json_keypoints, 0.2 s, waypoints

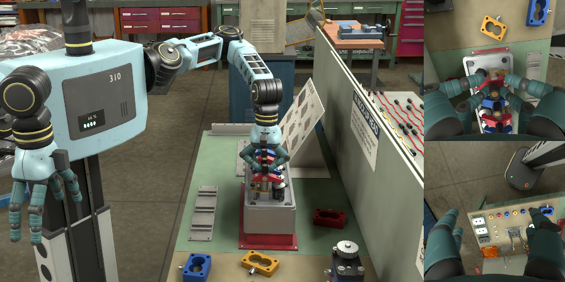R 330 -289 399, 0 0 -100, -44 90 0, 112, tips 19 -66 131, 19 66 131, -19 66 131, -19 -66 131. L 343 345 233, 4 -8 -100, -87 -49 0, 26, tips 19 21 109, 19 -21 109, -19 -13 132, -19 16 131. Base. Camera 1007 -632 831, -60 69 -40, 76 65 -2
{"right": {"points": [330.7, -289.2, 519.1, 359.5, -348.3, 399.1, 301.4, -230.2, 399.2], "thumb": [18.6, -65.9, 131.1], "index": [18.6, 65.7, 131.2], "middle": [-18.6, 65.7, 131.2], "ring": [-18.6, -65.7, 131.2]}, "left": {"points": [338.5, 354.3, 352.9, 323.2, 333.5, 233.5, 363.3, 356.1, 233.3], "thumb": [18.6, 21.3, 109.4], "index": [18.6, -21.0, 109.2], "middle": [-18.6, -13.3, 132.5], "ring": [-18.6, 15.8, 130.9]}, "base": [0.0, 0.0, 0.000]}

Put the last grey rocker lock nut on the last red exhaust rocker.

{"right": {"points": [330.3, -289.9, 519.0, 359.3, -348.9, 399.0, 301.1, -230.7, 399.1], "thumb": [18.6, -65.8, 131.2]}, "left": {"points": [334.3, 351.8, 352.4, 309.2, 345.1, 233.0, 355.0, 338.0, 232.8], "thumb": [18.6, 21.4, 109.5], "index": [18.6, -20.4, 109.1], "middle": [-18.6, -12.3, 129.6], "ring": [-18.6, 8.2, 130.8]}, "base": [0.1, 0.0, 0.000]}
